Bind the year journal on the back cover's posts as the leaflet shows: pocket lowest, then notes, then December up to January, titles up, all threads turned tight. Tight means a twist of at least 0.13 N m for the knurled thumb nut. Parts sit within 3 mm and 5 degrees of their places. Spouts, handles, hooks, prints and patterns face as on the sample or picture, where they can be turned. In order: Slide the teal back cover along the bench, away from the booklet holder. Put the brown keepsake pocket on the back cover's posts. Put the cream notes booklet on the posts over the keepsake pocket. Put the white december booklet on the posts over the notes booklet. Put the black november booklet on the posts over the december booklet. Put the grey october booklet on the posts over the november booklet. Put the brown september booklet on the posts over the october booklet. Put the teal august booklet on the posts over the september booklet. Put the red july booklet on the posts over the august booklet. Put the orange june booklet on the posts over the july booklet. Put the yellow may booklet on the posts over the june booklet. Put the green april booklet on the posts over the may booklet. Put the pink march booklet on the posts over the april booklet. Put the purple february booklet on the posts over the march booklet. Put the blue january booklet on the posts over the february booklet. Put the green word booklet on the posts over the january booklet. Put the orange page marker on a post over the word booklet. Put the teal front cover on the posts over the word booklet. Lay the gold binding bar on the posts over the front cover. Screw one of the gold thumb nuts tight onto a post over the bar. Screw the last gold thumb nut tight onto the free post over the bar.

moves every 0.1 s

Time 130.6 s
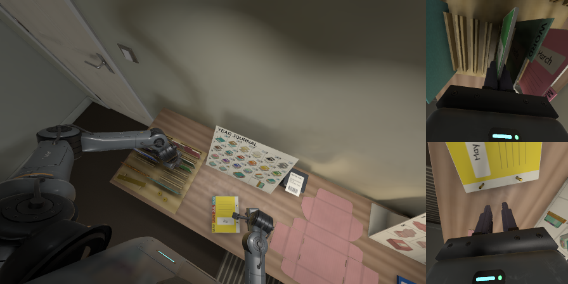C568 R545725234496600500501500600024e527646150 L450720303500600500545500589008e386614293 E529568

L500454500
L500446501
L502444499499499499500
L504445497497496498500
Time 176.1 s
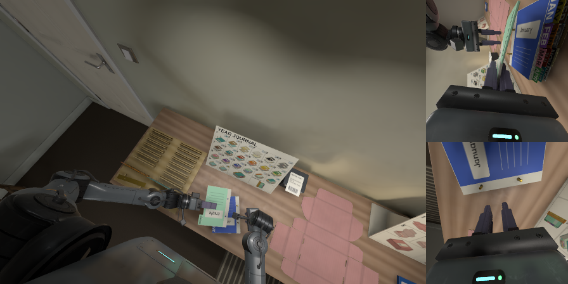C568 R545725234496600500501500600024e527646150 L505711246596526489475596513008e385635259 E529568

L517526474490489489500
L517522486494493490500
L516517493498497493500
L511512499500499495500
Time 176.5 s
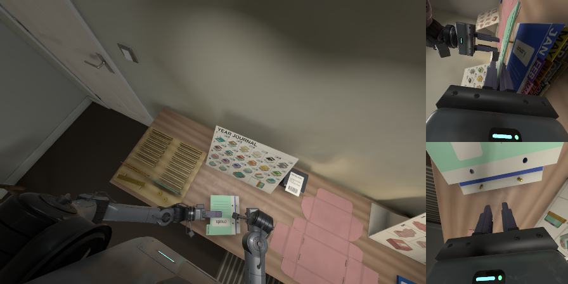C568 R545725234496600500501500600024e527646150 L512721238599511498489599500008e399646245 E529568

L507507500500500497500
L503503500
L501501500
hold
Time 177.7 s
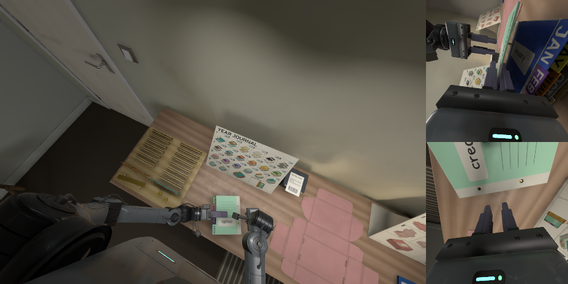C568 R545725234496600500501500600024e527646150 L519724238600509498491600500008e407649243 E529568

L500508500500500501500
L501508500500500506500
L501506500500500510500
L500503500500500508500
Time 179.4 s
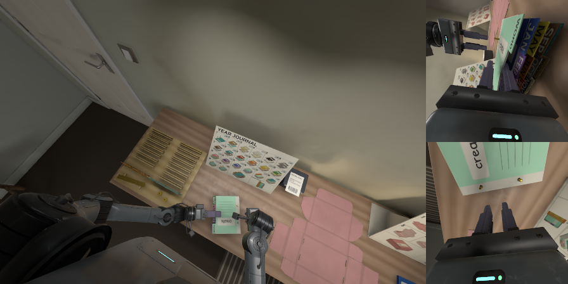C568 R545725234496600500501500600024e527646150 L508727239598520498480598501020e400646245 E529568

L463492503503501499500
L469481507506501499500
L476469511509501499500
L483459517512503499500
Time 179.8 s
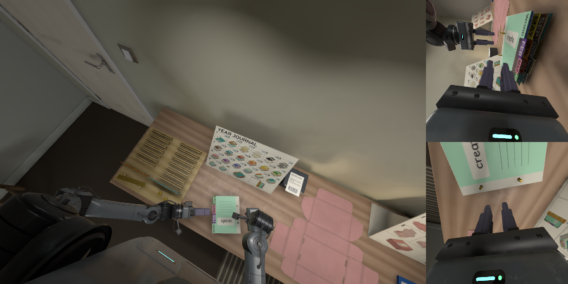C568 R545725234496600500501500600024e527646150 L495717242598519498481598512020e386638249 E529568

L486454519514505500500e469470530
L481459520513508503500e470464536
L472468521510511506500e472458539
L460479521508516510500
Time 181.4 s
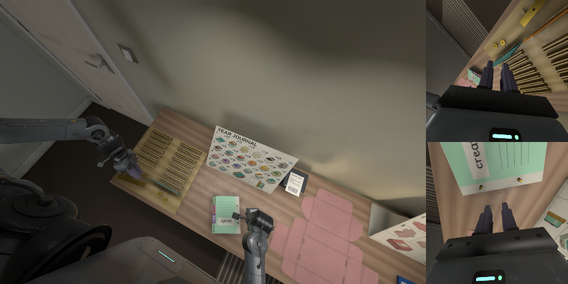C568 R545725234496600500501500600024e527646150 L410693284524588459497543590020e360572283 E529568

L448501527520523506500
L455509525523524504500
L464518522525525503500
L474526517523523505500
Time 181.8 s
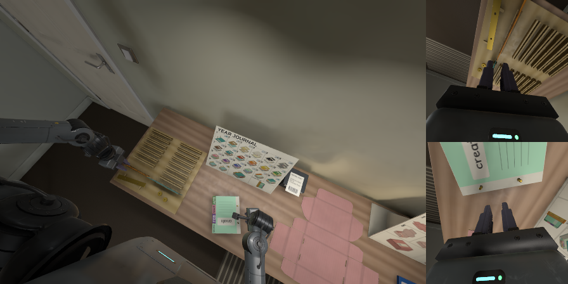C568 R545725234496600500501500600024e527646150 L391698295508599486530511595020e358563280 E529568

L483532512518519506500
L491535507511512505500
L495536503505506503500
L499536501
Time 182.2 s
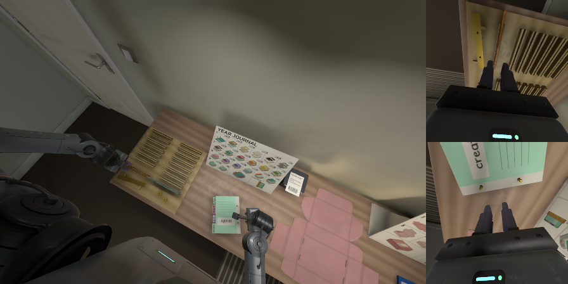C568 R545725234496600500501500600024e527646150 L387713298501600500545500589020e359573281 E529568

L501536500501501501500
L501535499
L500535500
L500531500
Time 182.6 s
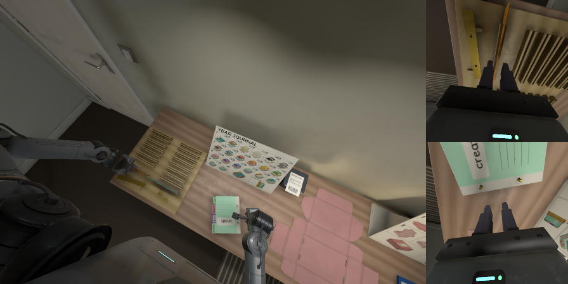C568 R545725234496600500501500600024e527646150 L387729298500600500545500589020e362588282 E529568

L500526500
L500519500
L500511500
L500505500
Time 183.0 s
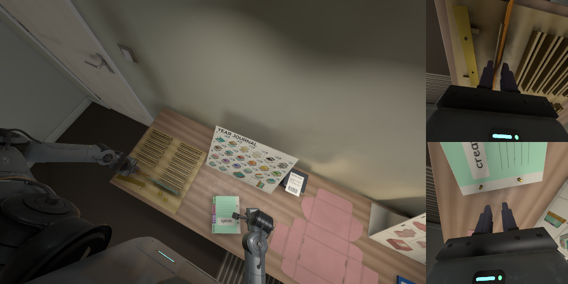C568 R545725234496600500501500600024e527646150 L387736297500600500545500589020e364596281 E529568

hold
hold
hold
L500499500500500500493
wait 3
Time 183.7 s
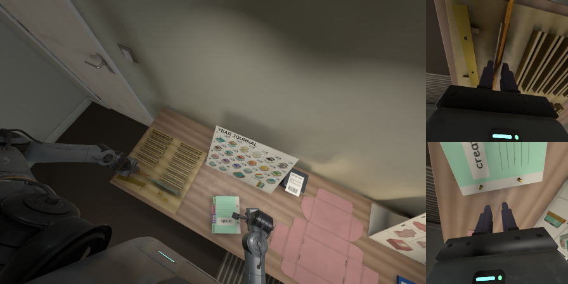C568 R545725234496600500501500600024e527646150 L387736297500600500545500589019e365596281 E529568

hold
L500500500500500500495
hold
L500500500500500500497
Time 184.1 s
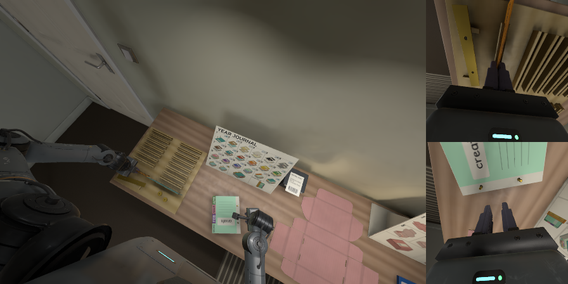C568 R545725234496600500501500600024e527646150 L387736297500600500545500589002e365596281 E529568

hold
hold
L500497500
L500490500500500500497
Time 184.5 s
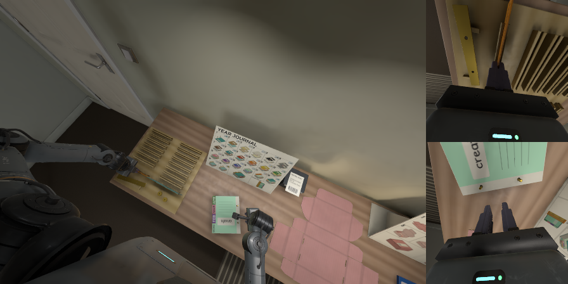C568 R545725234496600500501500600024e527646150 L387735297500600500545500589002e364595281 E529568

L500478501
L499466501
L499454501500500500504
L500446500
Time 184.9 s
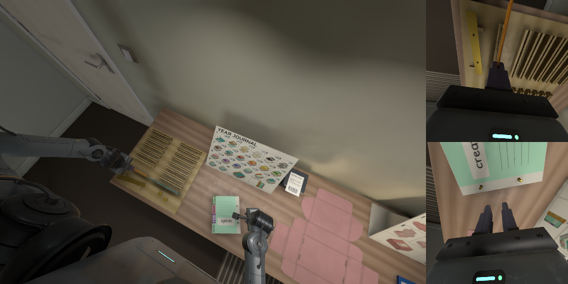C568 R545725234496600500501500600024e527646150 L387718298499600501545500589002e361582282 E529568

L505444499498498498500
L513448497496495496500
L525456494492490493500
L539464492488485489500e498482495
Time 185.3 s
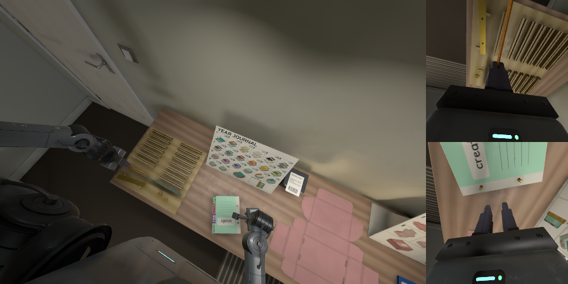C568 R545725234496600500501500600024e527646150 L395696296508599493535504594002e358563280 E529568

L550473490485482487500e498497497
L557481489484480487500
L562490489483481488500
L562497490484483490500
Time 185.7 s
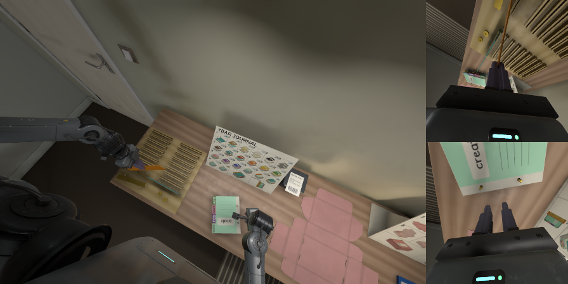C568 R545725234496600500501500600024e527647150 L420690291530592475509523597002e359566281 E529568

L561503490487485491500
L561507490488487491500
L562509490488487492500
L562510491488487492500
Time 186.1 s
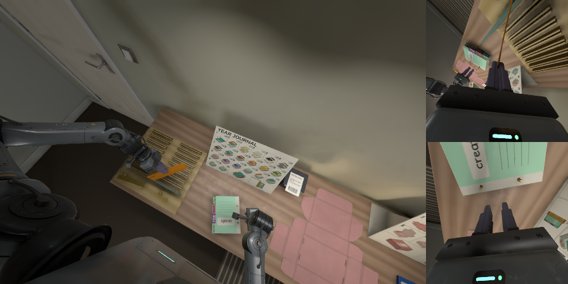C568 R545725234496600500501500600024e527647150 L448693286548581466493542591002e363583286 E529568

L561509491489488492500
L560509490489489492500
L561509490488489493500
L560509491487488493500
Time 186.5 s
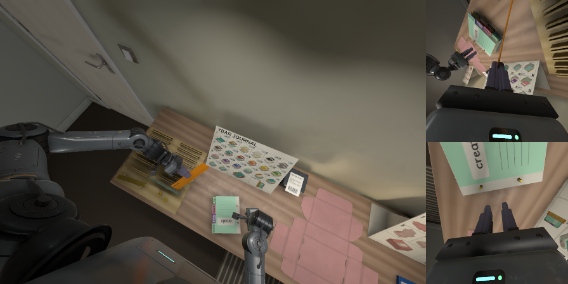C568 R545725234496600500501500600024e527647150 L475697282563568462484559579002e373602288 E529568

L557510488488487493500e524537500
L552512481488486494500
L545514473486482496500
L536517465485479498500
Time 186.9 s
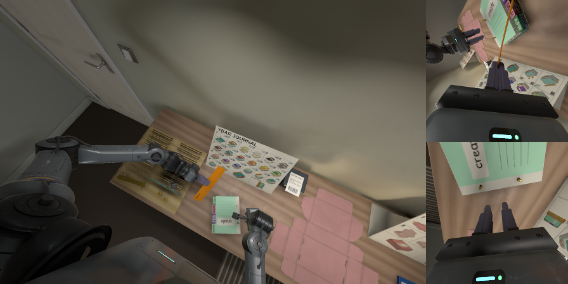C568 R545724234496600500501500600024e527647150 L497702272576555466472575560002e383618285 E529568

L529520458485477499500
L526521454484475499500
L524522452484475498500
L523522453484475497500
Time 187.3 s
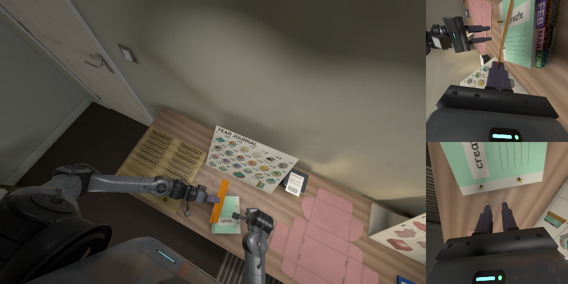C568 R545725234496600500501500600024e527646150 L509711252587546484458587526002e386633267 E529568

L523522458485478496500
L523521466488483495500
L522519477492489493500
L520517487496494493500
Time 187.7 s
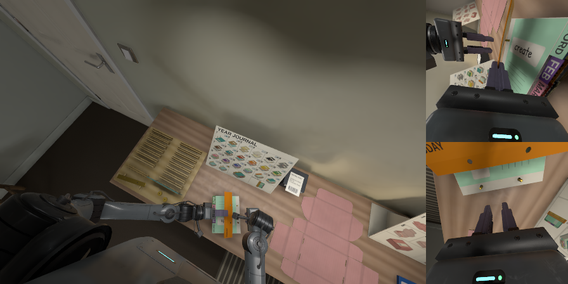C568 R545725234496600500501500600024e527646150 L519720239593536497464593502002e395644246 E529568

L516513495498498494500
L511508499499499496500
L505505500500500498500
hold
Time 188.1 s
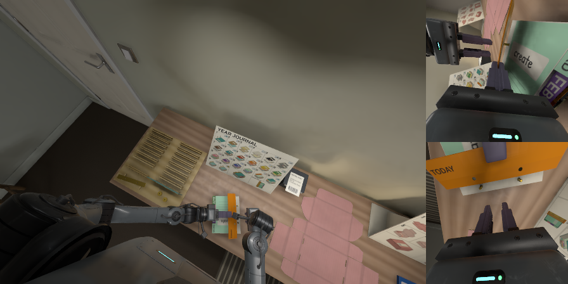C568 R545725234496600500501500600024e527646150 L524724238595531498469595500002e403647243 E529568

hold
hold
L506500501
L512500502e510503503
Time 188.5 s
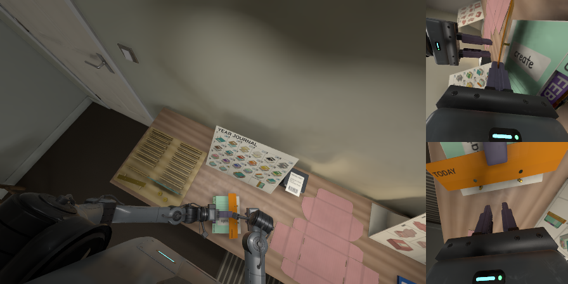C568 R545725234496600500501500600024e527646150 L525724239595531498469595501002e404648243 E529568

L513500502e511503503
L509501501500499500500e508502500
L506503500
L503504500
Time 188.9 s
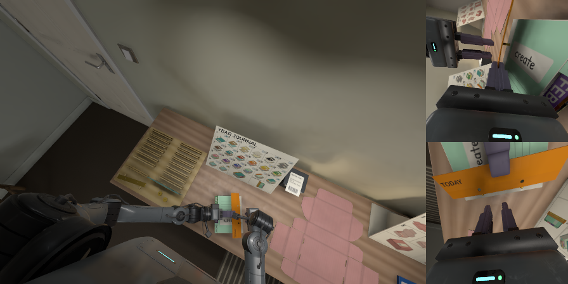C568 R545725234496600500501500600024e527646150 L528724239595531499469595500002e407649243 E529568

L502506500500500503500
L501507500500500507500
L503505500500500508500
L502502500500500507500
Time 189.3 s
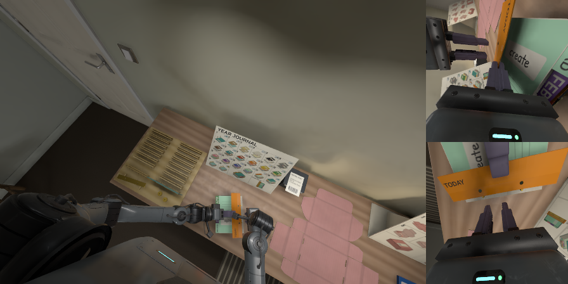C568 R545725234496600500501500600024e527646150 L529727239592539499461592500002e407649243 E529568

L501500500500500505500
hold
hold
hold
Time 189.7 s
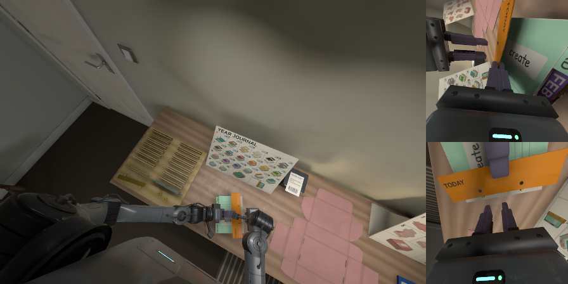C568 R545725234496600500501500600024e527646150 L529727239591542499458591500002e407649244 E529568

L500496501500500497500
L499492501500500493500
L497490501500500492500
L497490501500500493500
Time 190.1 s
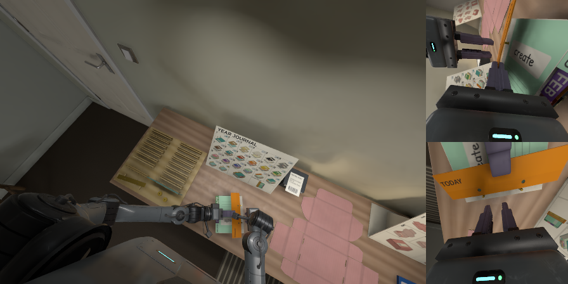C568 R545725234496600500501500600024e527646150 L528723239594533499467594500002e406648244 E529568

L498494501500500495500
L500498500
hold
hold
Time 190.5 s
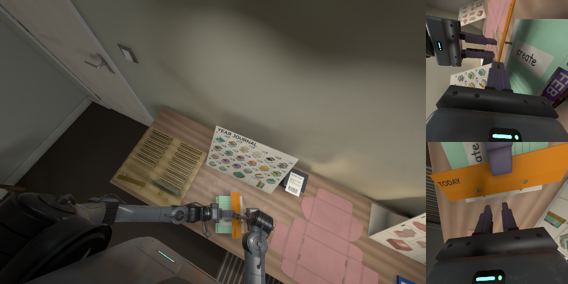C568 R545725234496600500501500600024e527646150 L528722239595530499470595500002e405648244 E529568

L505502500
L511504499
L512506499
L509506500
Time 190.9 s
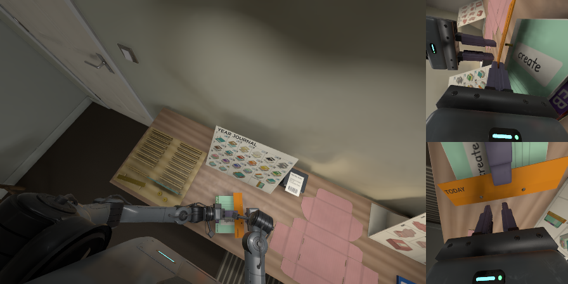C568 R545725234496600500501500600024e527646150 L532724239595530499470595500002e409649243 E529568

L504506500500501501500
L502505500
L500507500500500504500
L500507500500500506500
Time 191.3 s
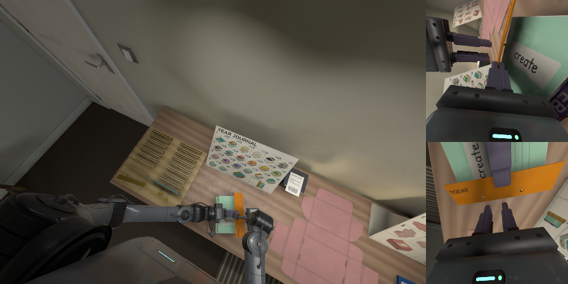C568 R545725234496600500501500600024e527646150 L533727239594534498466594500002e412650243 E529568

L500504500500500507500
L501502500500500508500
hold
hold
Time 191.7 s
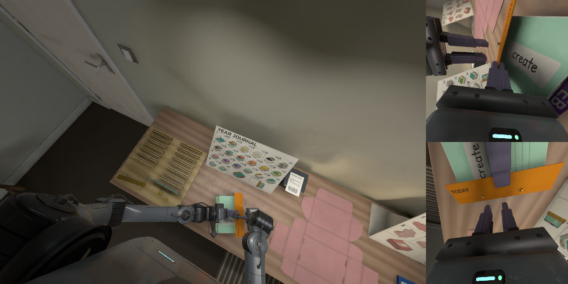C568 R545725234496600500501500600024e527646150 L533728239591542498458591500002e411650243 E529568

hold
hold
L500499500500500500517
hold
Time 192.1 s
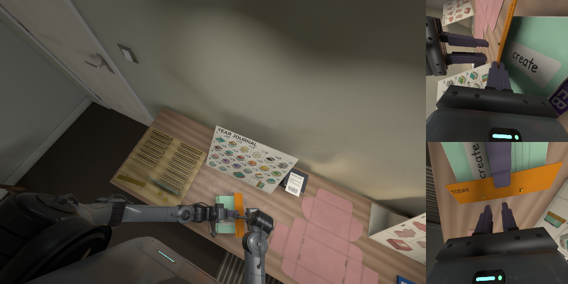C568 R545725234496600500501500600024e527646150 L533727239591542498458591500002e411650243 E529568

L500500500
hold
hold
hold
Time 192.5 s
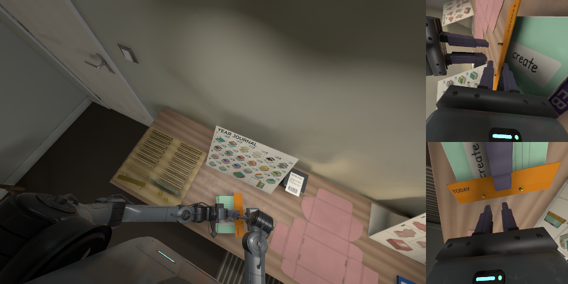C568 R545725234496600500501500600024e527646150 L533728239591542498458591500019e411650243 E529568

R501500500 L497500500
R502500500 L493500500
R504500500 L485496502501501499500
R507500500 L476490504503501497500e476492508
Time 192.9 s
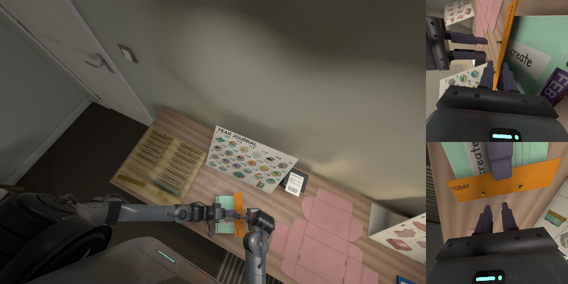C568 R546725234496600500501500600024e527646150 L528726240591541498459591502019e408649244 E529568

R509500501 L467483507505502495500
R509500500 L462474509508503493500
R508500500 L460466513510503491500
R505500500500501500500 L459462514511503489500
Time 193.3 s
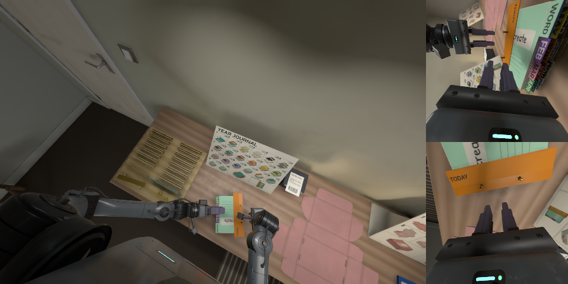C568 R550725234496600500501500600024e525647151 L511714244595530499470594515019e391641249 E529568

R503500501 L459462515511506491500
L458467514510509496500
L458474514510513503500
L458482512510519510500
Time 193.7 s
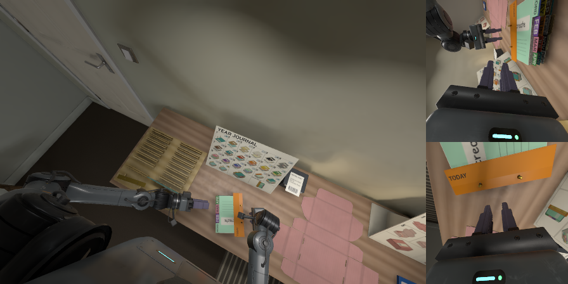C568 R550725234496600500502500600024e525647152 L493700250594531487475591534019e374626260 E529568

L457487514511524516500
L455491514512527520500
L453494514514529522500
L452494515516530521500
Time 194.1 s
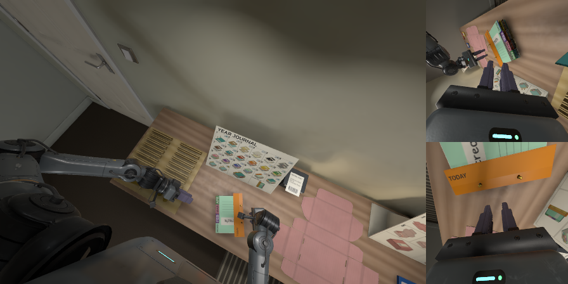C568 R550725234496600500502500600024e525647152 L472696256569562462470572563019e367606278 E529568

L452494517518530519500
L452493519519531518500
L453494520521531516500
L455495521523531514500
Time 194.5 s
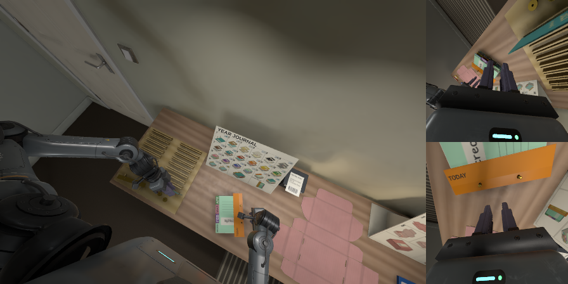C568 R551725235496600500502500600024e525647152 L451693264532587462491542590019e366594285 E529568

L459501519525531512500
L465509519527532509500
L474519516525530508500
L482527511521526508500
